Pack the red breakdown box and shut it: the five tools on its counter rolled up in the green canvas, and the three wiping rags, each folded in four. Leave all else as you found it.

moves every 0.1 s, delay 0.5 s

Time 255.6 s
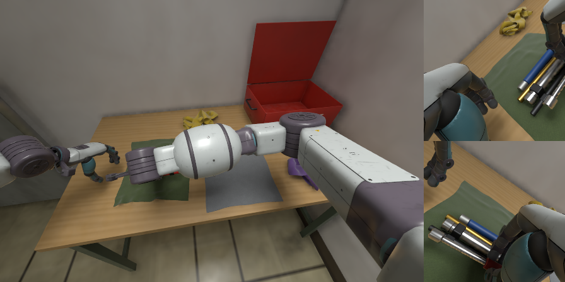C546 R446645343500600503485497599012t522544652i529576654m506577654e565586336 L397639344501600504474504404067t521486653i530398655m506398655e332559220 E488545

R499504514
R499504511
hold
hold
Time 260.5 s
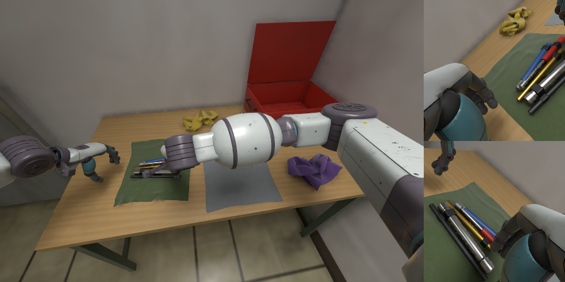C546 R464640341500600501456499590054t521521653i530596655m506596655e590577334 L397639344501600504474504404067t521486653i530398655m506398655e332559220 E488545

hold
hold
R496500503500501500500t500497500i500503500m500502500
R492500506500503500500t500494500i500506500m500506500
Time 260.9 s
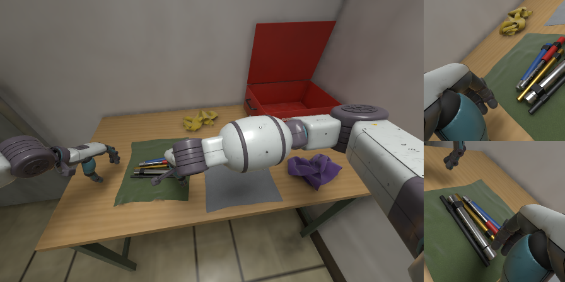C546 R467640337500600500452500588065t521515653i530600655m506601655e595577332 L397639344501600504474504404067t521486653i530398655m506398655e332559220 E488545

R487500510500506500500t500491500i500509500m500509500
R485501512501507500500t500489500i500510500m500510500
R484501514501508501500t500489500i500511500m500511500e478503506
R484502514501508501500t500489500i500511500m500511500
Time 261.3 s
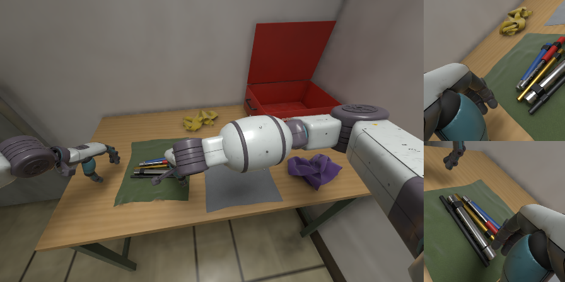C546 R467640337500600500452500588066t521515653i530601655m506602655e595577332 L397639344501600504474504404067t521486653i530398655m506398655e332559220 E488545

R484502514501508500500t500489500i500510500m500511500
R484503514501507500500t500489500i500508500m500511500
R484502514501507500500t501491499i500505500m500509500
R484503514501507500500i500505499
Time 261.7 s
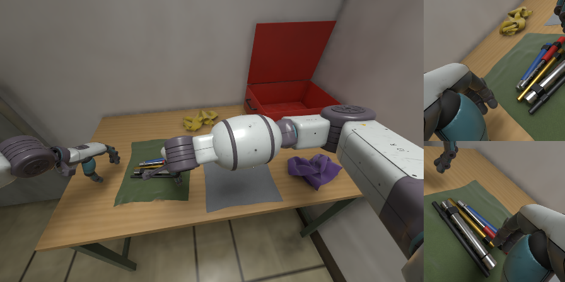C546 R462641341500600500459500591088t521504653i530612655m506612655e590579333 L397639344501600504474504404067t521486653i530398655m506398655e332559220 E488545

R485503514501507500500e479502503
R485505514500507500500e480502503
R486505515500507500500e480503502
R486507514500507500500e480505501
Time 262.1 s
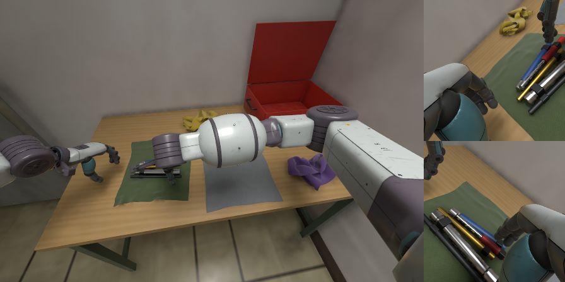C546 R456641347500600501469499595117t521489653i530626655m506627655e581580335 L397639344501600504474504404067t521486653i530398655m506398655e332559220 E488545

R486507514501506501500e481505501
R486508513501506500500e482505500
R489508511501505500500e485505500
R491505509501504500500
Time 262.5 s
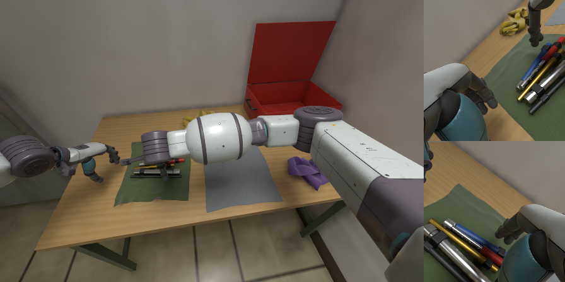C546 R450643353500600501479499598119t522486652i530630654m506630655e573581337 L397639344501600504474504404067t521486653i530398655m506398655e332559220 E488545

R496509505
R499509502
R501507500
hold
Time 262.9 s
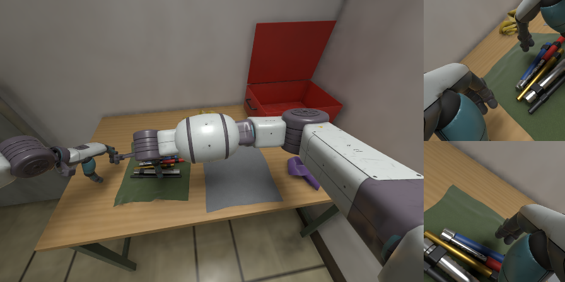C546 R444646358500600501487499599119t522486652i530630653m506630655e565584337 L397639344501600504474504404067t521486653i530398655m506398655e332560220 E488545

hold
hold
hold
hold
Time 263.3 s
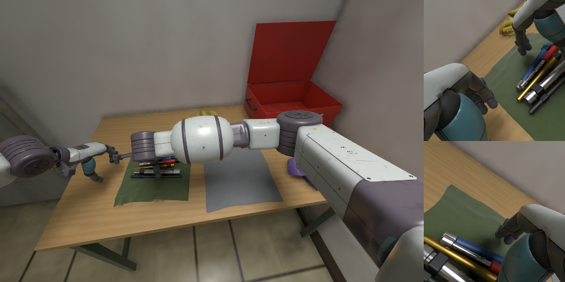C546 R443649360501600502490498599119t522486652i530630653m506630655e562585337 L397639344501600504474504404067t521486653i530398655m506398655e332559220 E488545

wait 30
R500505499
R500510497
R500512497
R500510499
R500508500
R501506500
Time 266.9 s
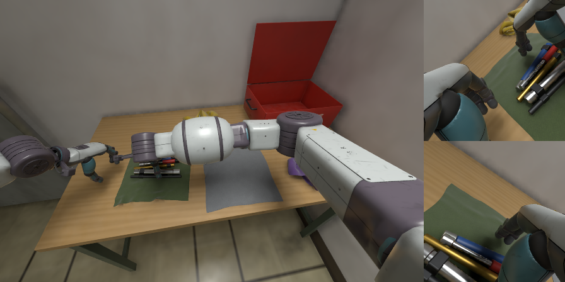C546 R443649360500600502490498599119t522486652i530630653m506630655e562586337 L397639344501600504474504404067t521486653i530398655m506398655e332559220 E488545

hold
hold
Rt500503501i500498501m500498500
hold
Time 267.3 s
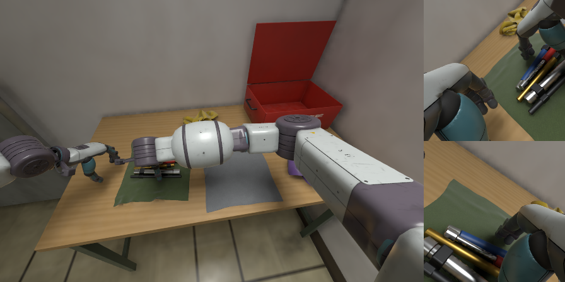C546 R443654359500600502490498599119t522486652i530630653m506630655e562588336 L397639344501600504474504404067t521486653i530398655m506398655e332559220 E488545

Rt499504501i500496501
Rm500497500
Rt500504501i500499500m500498500
Rt500501500i500504499m500500499
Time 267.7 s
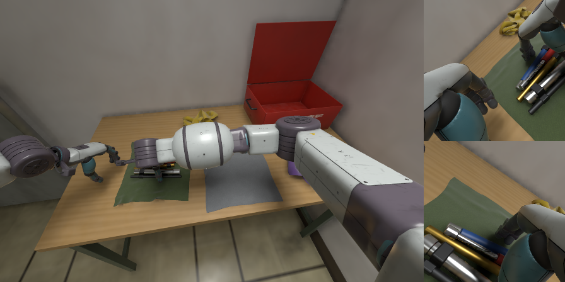C546 R443655359500600502490498599119t522486652i530630653m506630655e562589335 L397639344501600504474504404067t521486653i530398655m506398655e332559220 E488545

Rt500502500i500503498m500497499
Ri500502499m500496500
R499500501m500499500
Rt500501500m500499500
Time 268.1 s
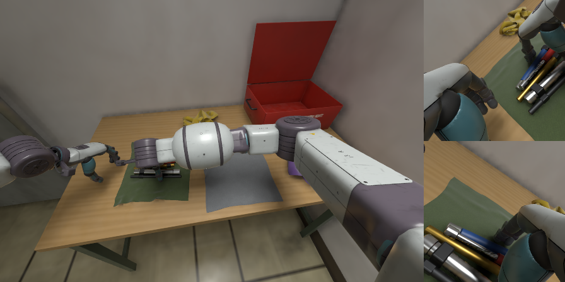C546 R443655359500600502490498599113t521490653i530622656m506627655e562589335 L397639344501600504474504404067t521486653i530398655m506398655e332559220 E488545

Rm500498500
Ri500498499m500499500
Rt500505501i500499500m500499500
Rt500509502i500497501m500498501
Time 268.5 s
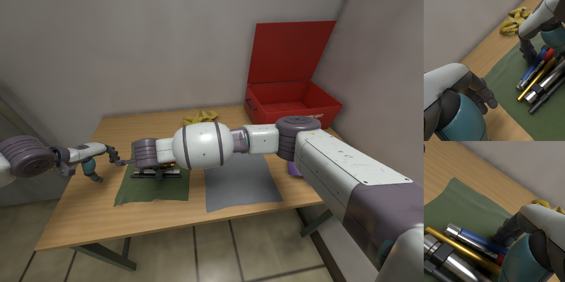C546 R443655359500600502490498599111t521492653i530623655m506624654e562589335 L397639344501600504474504404067t521486653i530398655m506398655e332559220 E488545

Rt500507501i500499501
Rt500507501i500497501m500498500
Rt500505501i500498501
Rt500505501i500497501m500498500
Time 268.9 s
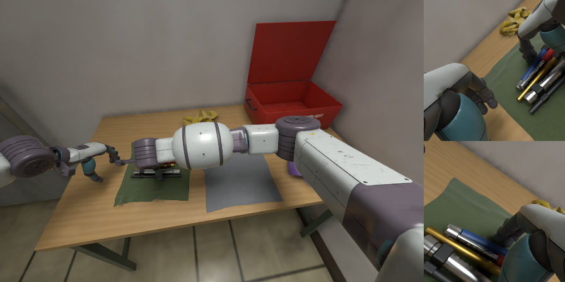C546 R443655359500600502490498599109t521493653i530622655m506623654e562589335 L397639344501600504474504404067t521486653i530398655m506398655e332559220 E488545

Rt501504500i500497500m500498500
hold
hold
Rt500503500i500499499m500498500
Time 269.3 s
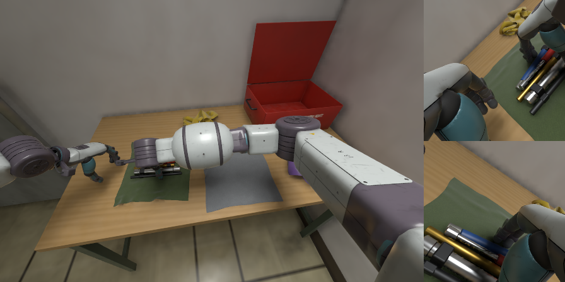C546 R443655359500600502490498599099t521500654i530620656m506620655e562589335 L397639344501600504474504404067t521486653i530398655m506398655e332559220 E488545

Ri500498500
Rt500504500i500498500m500497500
Rt500501500i500500499m500499500
Rt500502500i500499500m500498500
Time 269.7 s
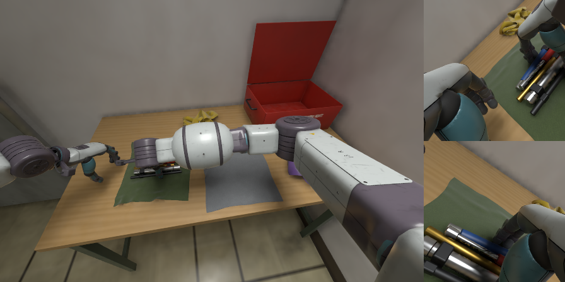C546 R443655359500600502490498599092t521504655i529616656m506618655e562589335 L397639344501600504474504404067t521486653i530398655m506398655e332559220 E488545

Rt500503500i500499500
Rt500504500i500497500m500497500
Rt500500499i500500499m500498500
Rt500502500i500499500m500497500
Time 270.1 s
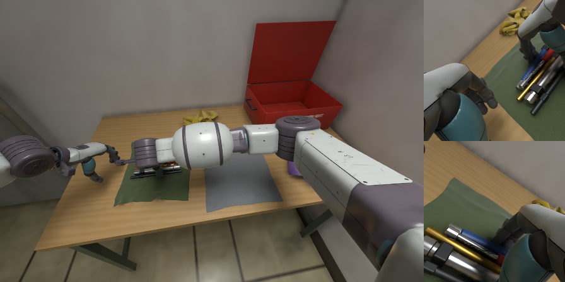C546 R443655359500600502490498599089t521506654i529614656m506616655e562589335 L397639344501600504474504404067t521486653i530398655m506398655e332559220 E488545

Rt500503500
Rt500506500i500496500m500495500
Rt500502500i500498500m500497500
Rt500504500i500497500m500496500
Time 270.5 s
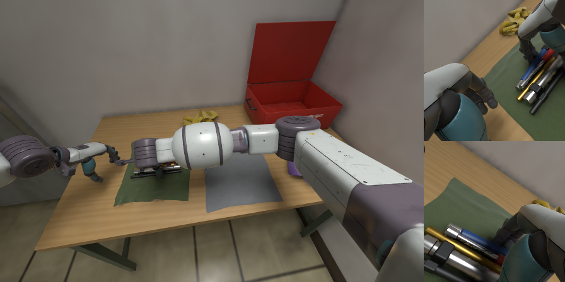C546 R443655359500600502490498599086t521508654i529613655m506616655e562589335 L397639344501600504474504404067t521486653i530398655m506398655e332559220 E488545

R500500501t500505500
Rt500506500i500497500m500495500
hold
Rt500507500i500497500
hold
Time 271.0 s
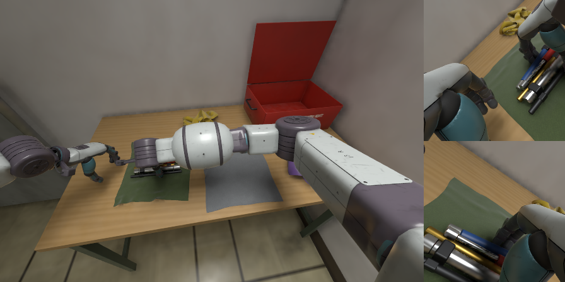C546 R443655359500600502490498599085t522508654i529611655m506615655e562589335 L397639344501600504474504404067t521486653i530398655m506398655e332559220 E488545

hold
Rt500507500
hold
hold
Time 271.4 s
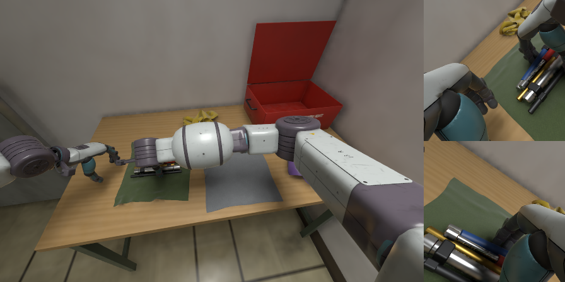C546 R443655360500600502490498599084t522508654i529611655m506614655e562589335 L397639344501600504474504404067t521486653i530398655m506398655e332559220 E488545

hold
Rt499504500i500499500
Rt499507500i500498500
Ri500497500
hold
Rm500495500
Rt500508500
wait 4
Rm500495499
hold
hold
Rt499508500
hold
hold
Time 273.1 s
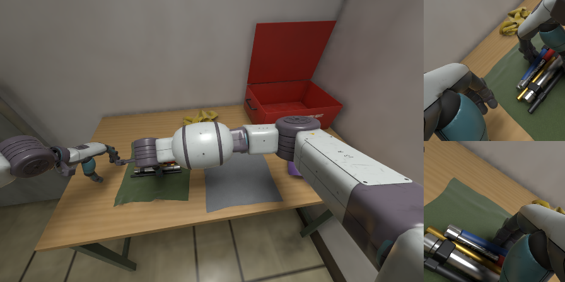C546 R443655360500600502490498599083t522508654i529610655m506613655e561589335 L397639344501600504474504404067t521486653i530398655m506398655e332559220 E488545

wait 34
Rt498505500i500499500m500496500
Rt499507500i500498500
Rt499508500i500497500
Rm500495500
hold
hold
hold
hold
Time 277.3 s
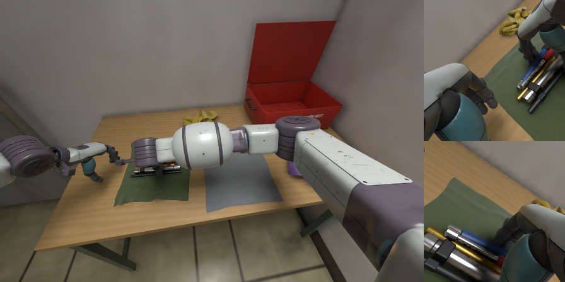C546 R443655360500600502490498599083t521508654i529610655m506613654e561589335 L397639344501600504474504404067t521486653i530398655m506398655e332559220 E488545

hold
hold
hold
hold
hold
hold
hold
Ri500497500
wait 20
Rm501495500
hold
hold
hold
hold
hold
hold
hold
hold
hold
hold
hold
hold
hold
Rt500505500i500499500m500496500
Rt500508500i500497501m500495500
hold
Ri500496500
hold
Ri500497500
hold
hold
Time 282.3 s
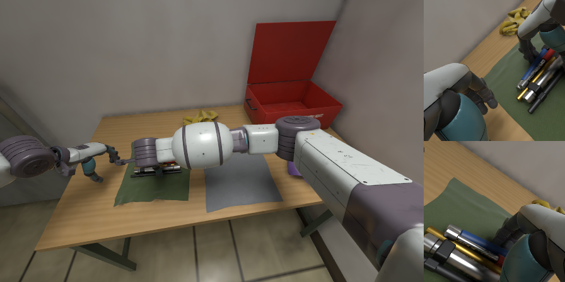C546 R443655359500600502490498599083t521508654i530610655m506613654e561589335 L397639344501600504474504404067t521486653i530398655m506398655e332559220 E488545

hold
hold
hold
hold
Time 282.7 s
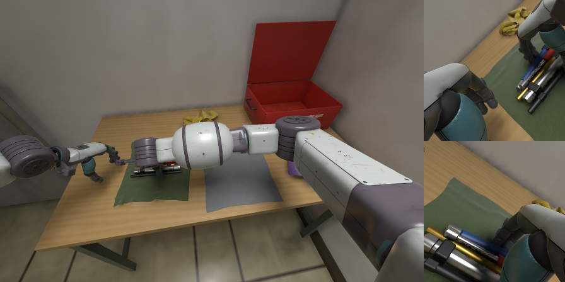C546 R443655360500600502490498599083t521508654i530610655m506613654e561589335 L397639344501600504474504404067t521486653i530398655m506398655e332559220 E488545

hold
Rt500509500
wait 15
Rm500495499
hold
hold
hold
hold
hold
hold
hold
hold
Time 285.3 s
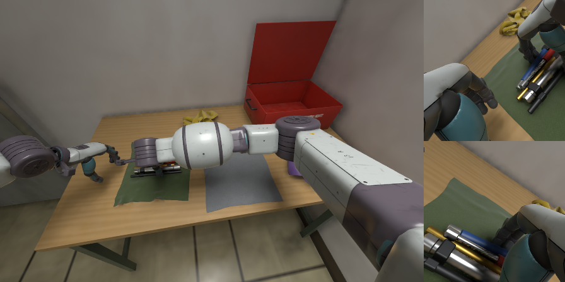C546 R443655360500600502490498599083t522508654i530610655m506613654e562589335 L397639344501600504474504404067t521486653i530398655m506398655e332559220 E488545

hold
hold
hold
hold
hold
hold
hold
hold
hold
hold
hold
hold
Rt500505500i500499500m500496500
Rt500508500i500497500
Rm500495500
hold
Rt500509500
hold
hold
hold
hold
hold
hold
hold
hold
hold
hold
hold
hold
hold
hold
hold
hold
hold
Rt499509500
hold
hold
hold
hold
Rt500509500
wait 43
Rt500511500i500495500m500494500
R500499501t500514500i500494500m500493500
R500499501499500500500t500520499i500490500m500491499
R500499500
R500499500t501521498i500490500e500496501
Rt501516499i500492500m500494500
Rt500503500i500498500m500499500
R500504500500500500500t500497500i500499500m500499500
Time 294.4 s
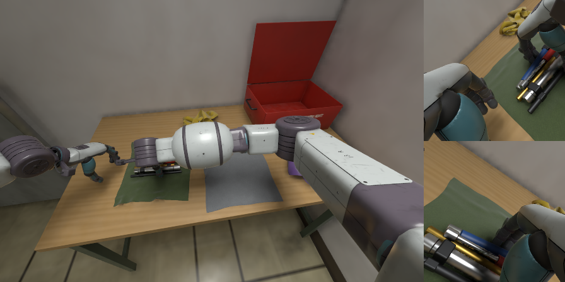C546 R443655360500600502490498599082t521508654i530609655m506612654e562589335 L397639344501600504474504404067t521486653i530398655m506398655e332559220 E488545

R500503500i500500499m500500501
R500503500t500499500i500499500m500499500
Rt500499501
R500501500500500500500
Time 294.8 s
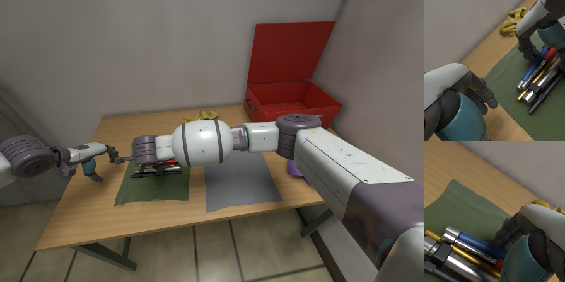C546 R443654360500600500490500599071t521516653i530605655m506609654e561588336 L397639344501600504474504404067t521486653i530398655m506398655e332560221 E488545

R498497500498500500500t500495501i500504500m500504500
R497492501496500499500t501497500i500501500m500501500
R496487501495500499500t501494500i500504500m500504500
R496486501494500499500i500502500m500501500
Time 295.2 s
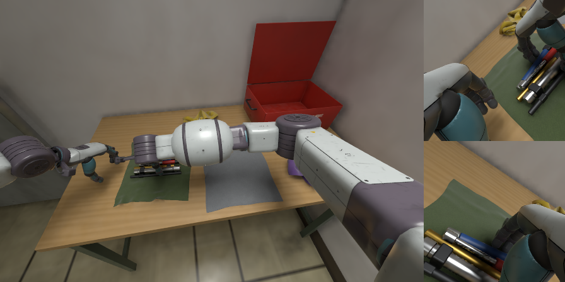C546 R442653360500600500490500599073t521514653i530605655m506608654e561588336 L397639344501600504474504404067t521486653i530398655m506398655e332559220 E488545

R496491499i500502500
R496496498498500500500t500499500i500499500m500498501
R497500497499500500500t500499500i500499500m500499501
R497500498499500500500t500505500i500496500m500497500
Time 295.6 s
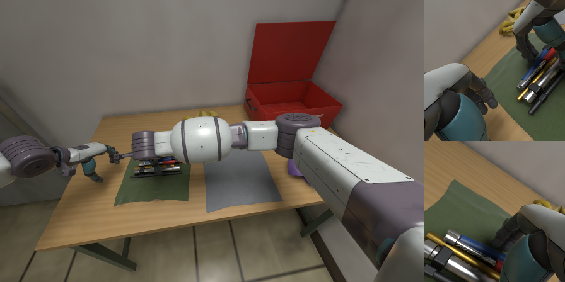C546 R442651360501600496490504599078t521510654i530607655m506610654e561587336 L397639344501600504474504404067t521486653i530398655m506398655e332559220 E488545

R497499498499500500500t500499499i500498500m500497500
R497499497499500500500t500501499i500496500m500495500
R498499497499500500500t500502499m500495500
R498500498499500500500t500504500i500496500m500495500e498497502
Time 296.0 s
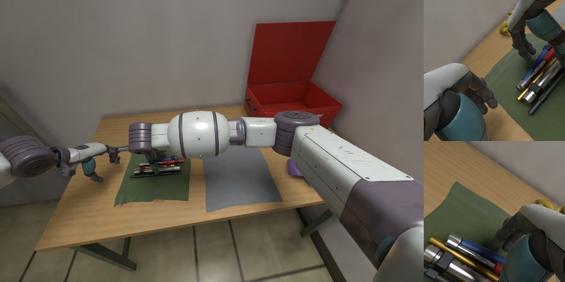C546 R440648359501600491490509599082t522507654i530609655m506611654e559585337 L397639344501600504474504404067t521486653i530398655m506398655e332559220 E488545

R498500498499500500500t500505500i500497500m500496500
R498500498499500500500m500499500
R498501499t500511499i500494499m500497499
R499503500t500502500i500498500m500497500
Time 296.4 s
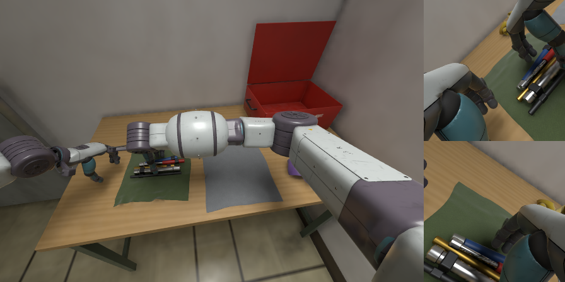C546 R439648358501599490490510599077t522508653i530605655m506606655e558586337 L397639344501600504474504404067t521486653i530398655m506398655e332559220 E488545

R500504501t500503500i500497500m500496500
R500504502t500504500i500497500m500499500
R499503506t500512499i500491499m500497499
R498501509t500501500i500498500m500497500
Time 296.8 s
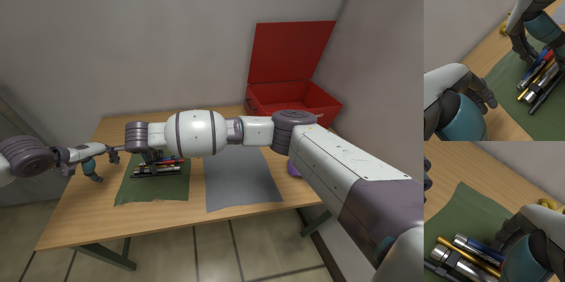C546 R438647357501599488490512599068t522514653i530601655m506602655e557585337 L397638343501600504474504404067t521486653i530398655m506398655e332559220 E488545

R498500512t500501501i500498501m500496501
R499500512501500500500t500500501i500498501m500496501
R499501512t500503500m500495500
R499500512t500504499i500496499m500498499
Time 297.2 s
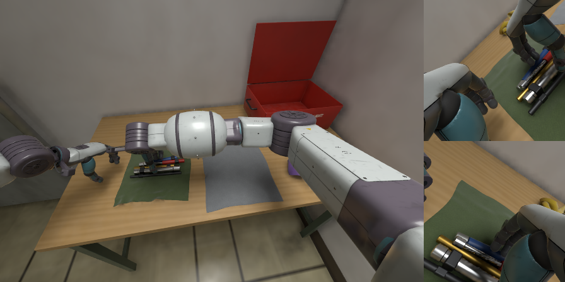C546 R438649358501599488490512599057t522520653i530596654m506599654e557585337 L397638344501600504474504404067t521486653i530398655m506398655e332559220 E488545

R498500512t500512498i500491498m500496499
R498500512501500500500t500502500i500496500m500497500e498495501
R498498510502500500500t500502501i500498501m500496501
R499495510m500496501
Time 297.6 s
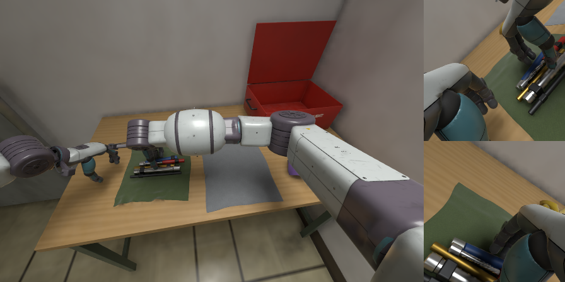C546 R438649362501599489490511599048t522524653i530592655m506593655e556585337 L397638343501600504474504404067t521486653i530398655m506398655e332559220 E488545

R500497506502500500500t500505499i500496499m500499499
Rt500501500i501500500m500498500
Rt500499500i500501500
R500500499
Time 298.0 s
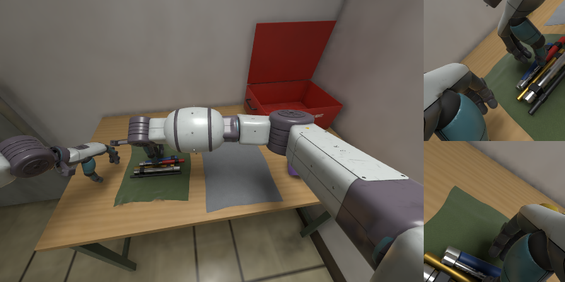C546 R437650367502599489490511599036t522531653i529585654m506589654e555585337 L397639344501600504474504404067t521486653i530398655m506398655e332560220 E488545

hold
hold
R502498500 L500500506501503500500t500499500i500502500m500502500
R504496500501501501500t500501500i500499500m500499500 L500500514503507499500t500496500m500501500
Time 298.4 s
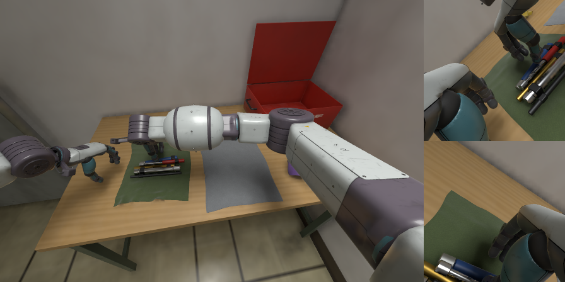C546 R437648369502600492490508599033t522532653i530584655m506586654e555583338 L397639344501600504474504404067t521486653i530398655m506398655e332559220 E488545

R507494500503501501500t500503500i500497500 L501500522504512499500t500499500i500501500m500501500
R510495500503502500500t500501500i500498500 L504501526505514498500t500496500i500504500m500504500
R513495500503502500500t500502500i500498500m500499500 L508500528505515498500t500496500i500505500m500505500
R515496500503502500500t499500500i501500500 L509501527505515497500t500494500i500505500m500505500
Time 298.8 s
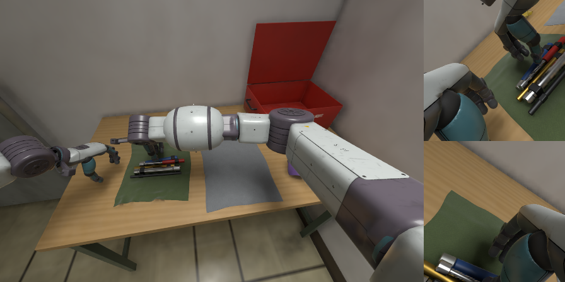C546 R437648369501600492490508599035t522530653i529586655m506585655e555583338 L397639344501600504473504404067t521486653i530398655m506398655e332559220 E488545

R516498499503502500500e514497500 L512500526506516497500t500496500i500505500m500505500
R517499499503503500500t500499500e514497500 L515501523506516497500t500495500i500505500m500505500
R518499499502503500500t500501500 L517501521505515496500i500505500m500505500
R519500499502503500500i499500500 L520502519504515496500t500495500i500505500m500505500
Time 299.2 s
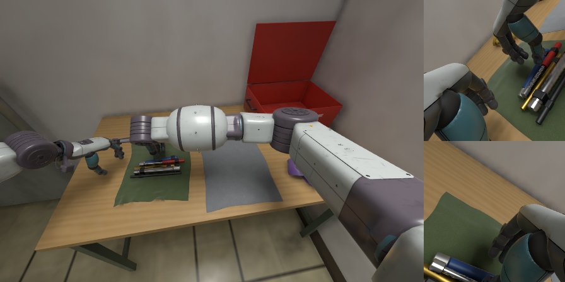C546 R440646369501600495492505600031t522532653i529583655m506585655e558583338 L398639353504600509458510410060t521483653i530402655m506401655e333561225 E488545

R520502499501503500500t500501500 L524502519505515496500i500505500m500505500
R522504499501504500500 L528502518505515496500t500496500i500505500m500505500e512518524
R523506498501504500500i500499500m500499500 L530504515504514496500t500495500i500505500m500505500e513517525
R523507499501504500500 L531503514503513496500i500505500m500505500
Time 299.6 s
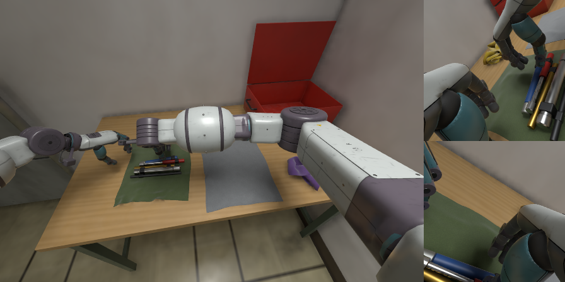C546 R446645369500600500495500600031t521532653i530583655m506584655e563582338 L404639363511598514440518422048t522477653i530408655m506408655e336564234 E488545

R522507498501503500500e518500497 L533504512502511496500t500495500i500505500m500505500
R522507498501503500500 L532503511502510496500t500495500i500504500m500504500
R519506498501503499500 L528502509502509497500t499495500
R514506499 L521502506502507498500t500495499i500504499m500502499
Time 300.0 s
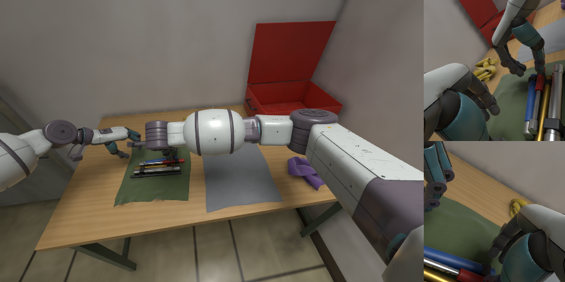C546 R455646369500600501500499600030t521533653i529583655m506584655e570583336 L414639370520597517426526437037t522472653i530414655m506414655e340571243 E488545

R507503499 L512501503t500490497i500507498m500504498
L503501501500501499500t500499500i500499500m500501500
L499500500i500497501m500499501
hold
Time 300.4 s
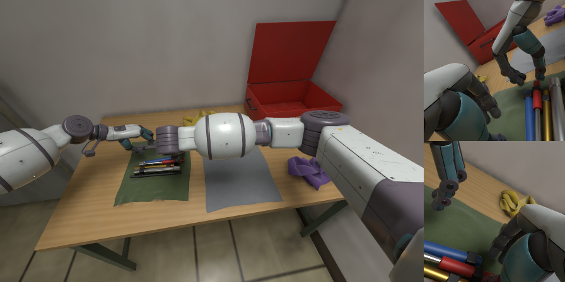C546 R464649368500600503505497600029t521533653i530583655m506583655e578584335 L427640374528595517419532451025t522466654i530420655m506420655e346578253 E488545

R500501500
hold
hold
hold
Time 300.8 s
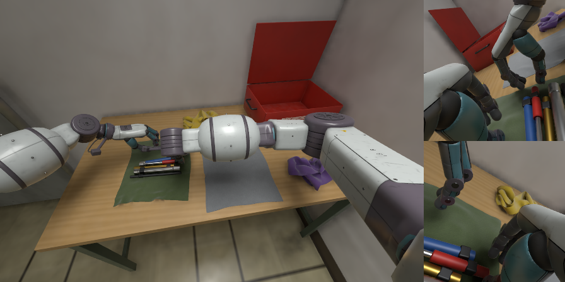C546 R466650368501600503506497600029t521533653i530583655m506583655e581585334 L431641376530594516417534455017t522460652i530423654m506422654e349581256 E488545

hold
R500505500t500501500i500499500 L505503500
R500509499t500504499i500496499m500498499 L510505501e502500504
R500513499t500501500i500499500m500499500 L514508501e504501506
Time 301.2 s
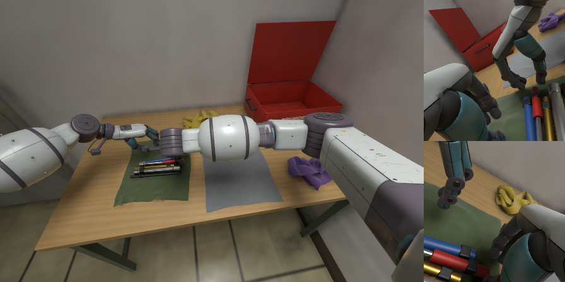C546 R466650368501600503506497600029t521533653i530583655m506583655e580585334 L431641376530594516418534455021t521463653i530421655m506421655e349581256 E488545

R500511500 L514507502e504501506
R500509501 L514507502
R500507500i500499500m499499500 L513508501
Rt500501500 L508509500
Rt501507499i500495499m500498499 L504512499
Rt501513497i500492498m500496499 L501514499
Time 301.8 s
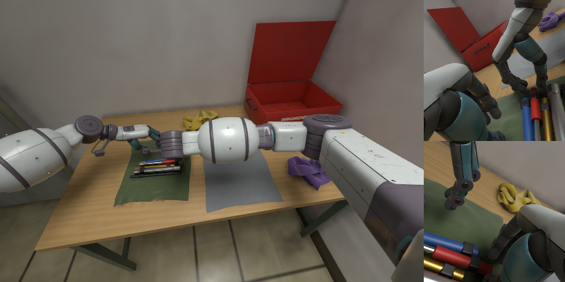C546 R466653367501600503506497600025t521535653i530580654m506582654e580586333 L434643376530594516418534455021t521463653i530421655m506421655e350581258 E488545

R500502501t502514497i500491498m500495499 L502514500
R500502501t502515495i500491497m500494498 L501511500
Rt502515495i500490497m500495498 L501508500
Ri500489497
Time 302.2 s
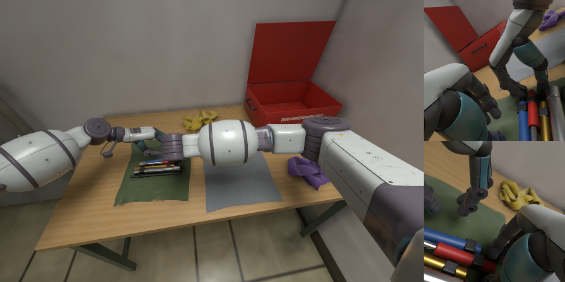C546 R466655367501600503506497600026t521535653i530580655m506581654e580588333 L439646376530594516418534455021t521463653i530421655m506421655e352583260 E488545

Rt502514496m500498500
R500499500 L500500500
R501498500t502515496i499488496m500498500
R501496500i499487496
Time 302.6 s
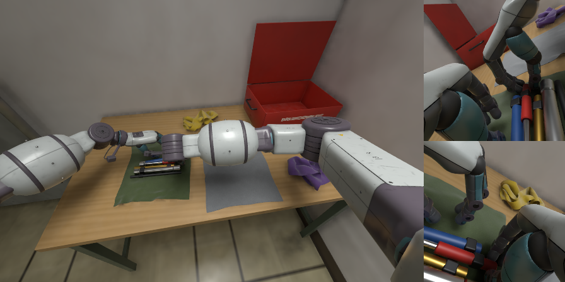C546 R466656367501600503506497600012t522543651i530575654m506576653e580588333 L440651376530594516418534455021t521463653i530421655m506421655e353586260 E488545

R502494500
R502492499t502515495i500485495m500498500e502494502
R502492499e503494502
R502493499e502495501
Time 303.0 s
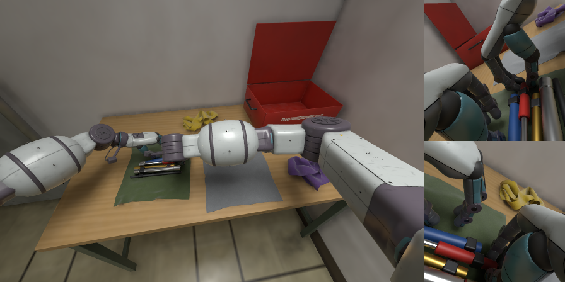C546 R466656367501600503506497600009t522545651i530576654m506572652e580588333 L440652376530594516418534455021t521463653i530421655m506421655e353587260 E488545

R501494499e502497500
Re501498500
hold
R500500500
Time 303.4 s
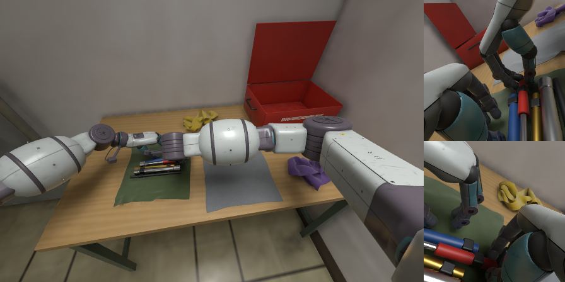C546 R467654367501600503506497600007t521546651i530577655m506571652e581587333 L440652376530594516418534455021t521463653i530421655m506421655e353587260 E488545

hold
hold
hold
hold
